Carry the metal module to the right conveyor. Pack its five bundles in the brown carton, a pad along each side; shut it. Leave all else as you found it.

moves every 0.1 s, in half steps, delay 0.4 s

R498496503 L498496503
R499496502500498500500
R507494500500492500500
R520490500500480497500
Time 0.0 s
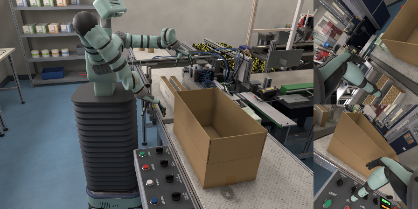C527 R496635490500600500600500500081t513490603i518589604m503590605e432531480 L542607587500600500400500501080t513510603i518411604m503410605e513587658

R533486500500466497500
R542480494498454496500 L497498500
R549474489496446495500
R549466482493438492500
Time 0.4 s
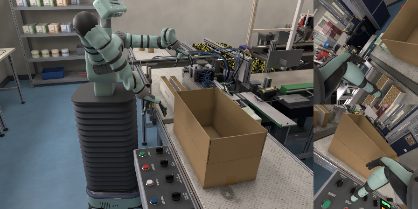C527 R497635490500600500600500504081t513490603i518589604m503590605e432531480 L542606587500600500400500501080t513510603i518411604m503410605e513587658

R545460474490432493500
R540454465489432494500
R529452456488436496500
R519450449488440496500
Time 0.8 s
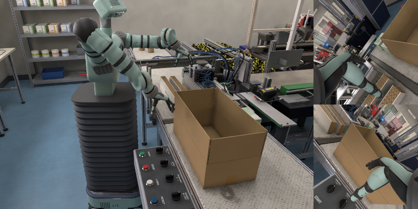C527 R507631488503600499591498541081t513490603i518589604m503590605e433536476 L542607587500600500400500501080t513510603i518411604m503410605e513587658

R510450447492446497500
R502454448496454499500
R495458451497464500500
R492464458500474500500
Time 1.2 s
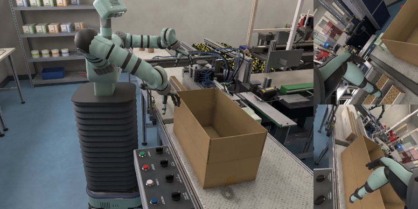C527 R516621479510599493560500580081t513490603i518589604m503590605e434544469 L542607587500600500400500501080t513510603i518411604m503410605e513587658

R489472469502480501500
R489480481502486501500
R492486491502494501500
R494492498500498500500
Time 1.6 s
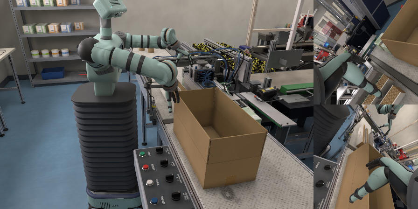C527 R517612467513599494531501595081t513490603i518589604m503590605e437552465 L542607587500600500400500501080t513510603i518411604m503410605e513587658

hold
hold
hold
hold
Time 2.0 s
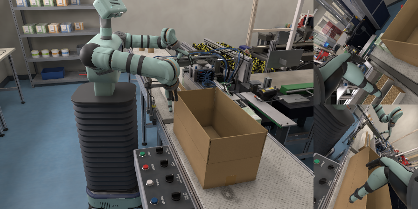C527 R516608462513599497522500598081t513490603i518589604m503590605e439557463 L542607587500600500400500501080t513510603i518411604m503410605e513587658

R495496504
R494494505
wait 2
R496496505
hold
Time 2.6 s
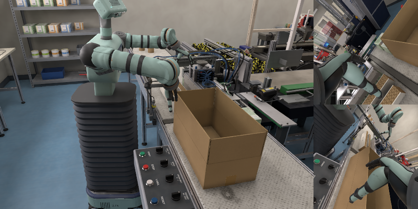C527 R515608462514599497522500598081t513490603i518589604m503590605e439556463 L542607587500600500400500501080t513510603i518411604m503410605e513587658

hold
L499496502
L503496500498502496500e500500500
L511496496496504495500e500496500
L519494492496504492500e501494496
L527490485494506485500e501490498
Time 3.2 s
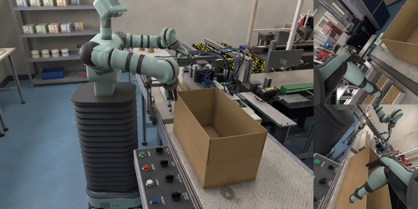C527 R515608463514599497522500598081t513490603i518589604m503590605e438555463 L542607587500600500400500501080t513510603i518411604m503410605e513587658

L535484481493512480500e500488503
L543478477494516475500e500486503
L551470473494522468500e500484500
L559462472498528460500e499482504
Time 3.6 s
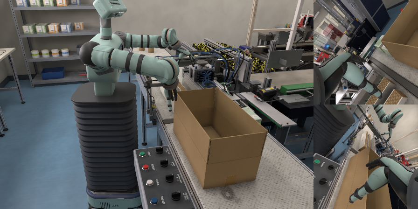C527 R515608463514599497522500598081t513490603i518589604m503590605e438555463 L545606585503600499400504503080t513510603i518411604m503410605e513586658

L563448470502534448500e499478504
L563438468508540440500e499478504
L558428464517546432500e499476504
L550422465527552422500e499476504
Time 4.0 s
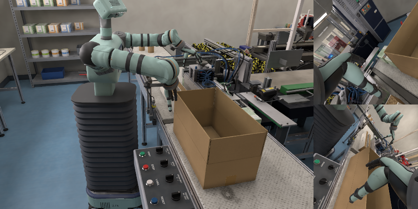C527 R515608463514599497522500598081t513490603i518589604m503590605e439555463 L555602579521598493403522514080t513510603i518411604m503410605e513582658

L537418465540554415500
L520422465551556411500
L502438464561558408500
L490458467570556405500
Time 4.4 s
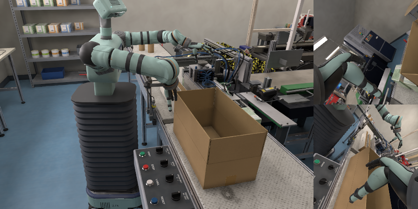C527 R515608463514599497522500598081t513490603i518589604m503590605e438555463 L571589571557581488429556543080t513510603i518411604m503410605e512576659

L481482475578556406500
L475508486582554409500
L477532500587552416500
L484550518590550423500
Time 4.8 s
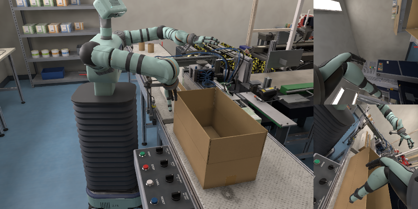C527 R515608463514599497522500598081t513490603i518589604m503590605e438555464 L577572562591537479497556583080t513510603i518411604m503410605e512569661

L492562537591546431500
L502566557589542443500e494476501
L508566572587538453500e494480501
L512562583581532464500e496482499
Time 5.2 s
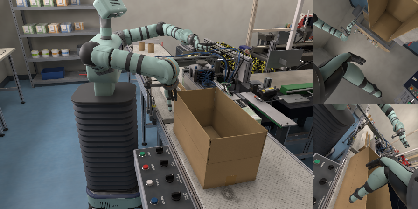C527 R515608463514599497522500598081t513490603i518589604m503590605e438555463 L573572558586495450549482585080t513510603i518411604m503410605e510564663

L516552588572528472500e494478498
L516538588566522480500e494482498
L513528581557516485500e495484496
L511520571546512490500e498490496
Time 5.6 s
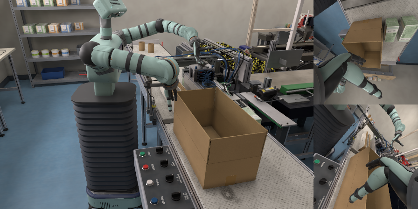C527 R515608463514599497522500598081t513490603i518589604m503590605e438555464 L573587568563503422545417532080t513510603i518411604m503410605e509559665

L506510558536508495500e498492496
L506508542525504497500e499496494
L502500524514502498500e499496494
hold
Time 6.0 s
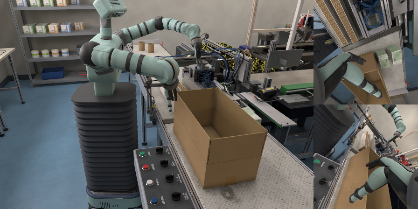C527 R515608463513599497522500598081t513490603i518589604m503590605e438555463 L576598586551533421530407481080t513510603i518411604m503410605e507556666

L498496503
hold
hold
hold
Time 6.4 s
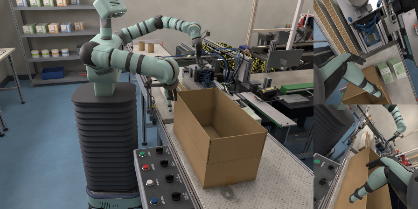C527 R515608463513599497522500598081t513490603i518589604m503590605e439556464 L578601596549547426526411462080t513510603i518411604m503410605e507554666

hold
L496496502
L495494504
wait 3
B501503507
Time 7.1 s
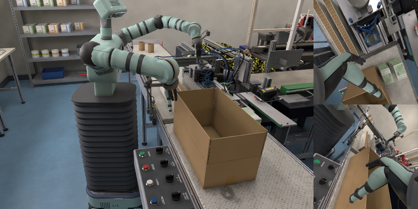C527 R515608463514599497522500598081t513490603i518589604m503590605e439555464 L578601596549547426526412461080t513510603i518411604m503410605e507554666

B502508521
B504514536
B505519550
B506523560
B506526565
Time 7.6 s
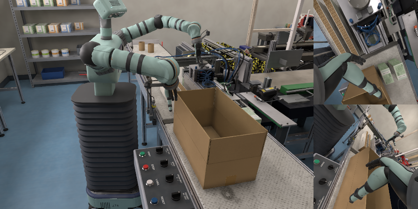C527 R516608463514599497521500598081t513490603i518589604m503590605e440555464 L577601597550547427527412461080t513510603i518411604m503410605e506554668

B506526566
B506524562
B505521553
B504516541
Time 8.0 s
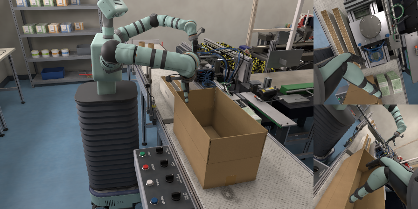C527 R536608486514599499507500600081t513490603i518589604m503590605e460555475 L577601627559547435532412466080t513510603i518411604m503410605e496554687

B502509525
hold
hold
hold
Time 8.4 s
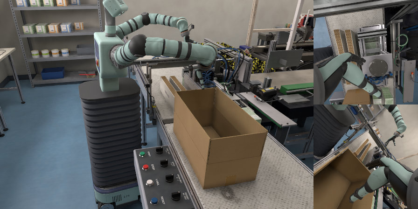C527 R556608520514599501488500599081t513490603i518589604m503590605e483555495 L570601666571547447538412472080t513510603i518411604m503410605e480554709

hold
hold
hold
hold
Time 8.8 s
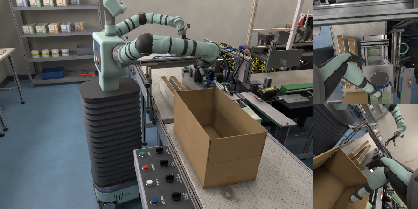C527 R559608528514599502484500599081t513490603i518589604m503590605e488555500 L567601674573547450539412474080t513510603i518411604m503410605e475554713

hold
hold
R496528499
R497558500
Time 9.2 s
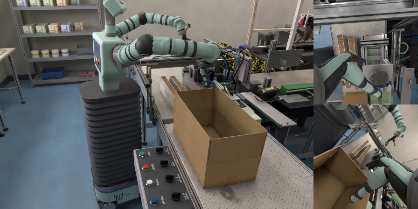C527 R559608527514599502484500599081t513490603i518589604m503590605e488555499 L568601674573547450539412474080t513510603i518411604m503410605e475554713

R499578502
R498586506500498500500
R493576522
R488558541
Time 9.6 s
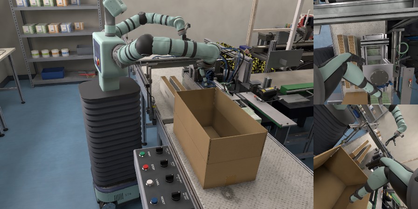C527 R559611527514599502484500599081t513490603i518589604m503590605e488556499 L567601674573547450539412474080t513510603i518411604m503410605e475554713

R485536556
R483522565
R482522567
R482528562
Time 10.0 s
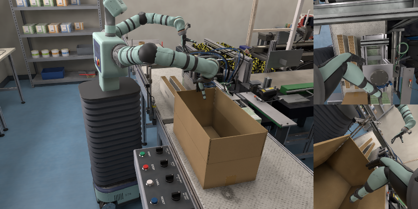C527 R559629529513599503483500599081t513490603i518589604m503590605e491565497 L568601674573547450539412474080t513510603i518411604m503410605e475554713

R485532556
R488536551
R488534541
R491524528
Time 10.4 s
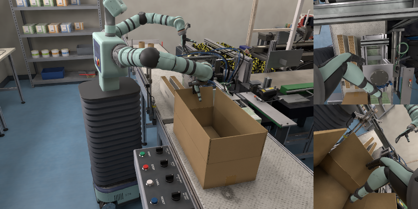C527 R556637542513599502483500599081t513490603i518589604m503590605e492569496 L567601674573547450539412474080t513510603i518411604m503410605e475554713

R497500500
R501472473
R506456446
R512456429
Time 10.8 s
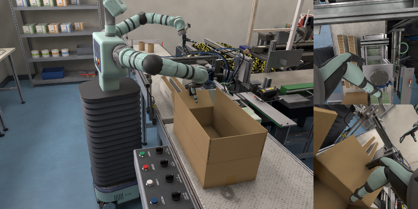C527 R554645553513599502483500599081t513490603i518589604m503590605e495577496 L568601674573547450539412474080t513510603i518411604m503410605e475554713

R515486418
R515520418
R511544433
R507558452
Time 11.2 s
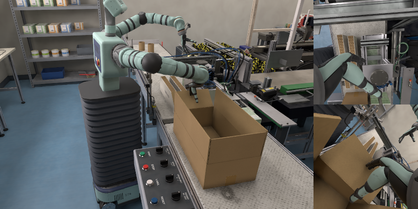C527 R555641548514599502483500599081t513490603i518589604m503590605e493573496 L567601674573547450539412474080t513510603i518411604m503410605e475554713

R501564478
R496562499
R495548514
R492534524
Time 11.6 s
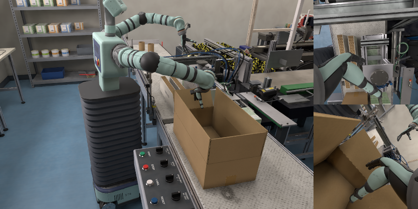C527 R559644531513599503483499599081t513490603i518589604m503590605e493575496 L567601674573547450539412474080t513510603i518411604m503410605e475554713

R489518537
R486502547
R485496559
R484496566
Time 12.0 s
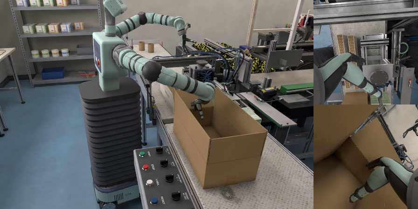C527 R559658529513599503483499599081t513490603i518589604m503590605e495584496 L567601674573547450539412474080t513510603i518411604m503410605e475554713

R483496568
R482496567m500502500
R483496568
R484496563
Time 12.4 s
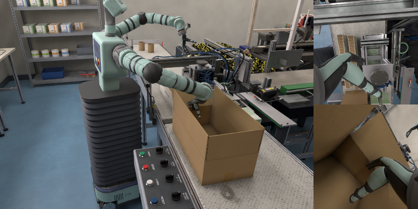C527 R557661539513599502483500599081t513490603i518589604m503589605e495586496 L567601674573547450539412474080t513510603i518411604m503410605e475554713

R489492544m500502499
R493486522
R496470502
R499450489
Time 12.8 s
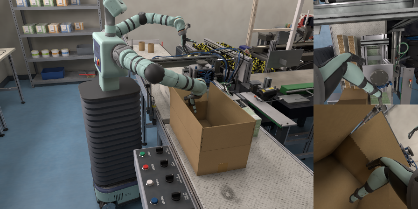C527 R554661554513599502483500599081t513490603i518589604m503589606e497587497 L567601674573547450539412474080t513510603i518411604m503410605e475554713

R499428489m500499500
R498412496
R496400505
R495392514
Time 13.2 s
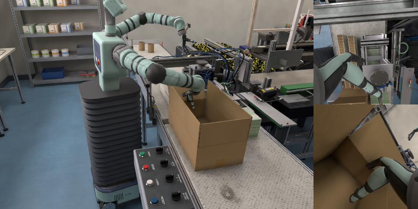C527 R553658560514599502483500599081t513490603i518589604m503590605e498586498 L568601674573547450539412474080t513510603i518411604m503410605e475554713

R494390518
R494398518
R496436512
R496478505
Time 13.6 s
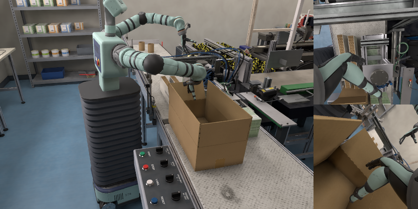C527 R553639559514599502483500599081t513490603i518589604m503590605e495574497 L567601674573547450539412474080t513510603i518411604m503410605e475554713

hold
hold
hold
hold
